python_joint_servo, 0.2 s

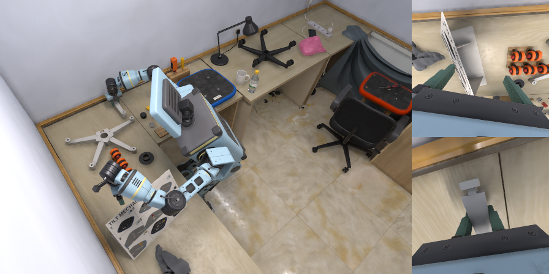R joints 116 80 -94 77 -94 78 72, 469 -642 792, 3 -9 -100, -96 -26 -1, 33. L joints 138 34 -76 76 98 -115 45, 571 239 1081, 0 0 -100, 0 -100 0, 110. Torso joints 333. Base. Camera 483 898 2333, -28 -53 -80, -92 38 7
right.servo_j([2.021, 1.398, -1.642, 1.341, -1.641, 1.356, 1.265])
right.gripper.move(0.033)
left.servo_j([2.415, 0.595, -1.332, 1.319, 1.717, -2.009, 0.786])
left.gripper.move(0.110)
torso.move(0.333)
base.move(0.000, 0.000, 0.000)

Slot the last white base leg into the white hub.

right.servo_j([2.066, 1.397, -1.600, 1.355, -1.651, 1.446, 1.168])
right.gripper.move(0.000)
left.servo_j([2.415, 0.594, -1.332, 1.318, 1.717, -2.008, 0.785])
